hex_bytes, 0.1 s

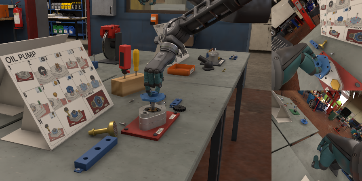R 71 29 1884, -1 100 1, -100 -1 4, 13, tips 17 27 107, 17 67 108, 6 43 74, -10 41 66. L 64 296 971, -1 100 0, 64 1 77, 14, tips 15 -26 124, 15 -66 125, 6 -45 62, -10 -43 55. Base. Camera 417, 0 29 96, 100 -1 0

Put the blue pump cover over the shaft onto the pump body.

800800800800800800DE980080080080080080080080080080080080080280781C800801823FFF800800800800800800800800800800800800800800800
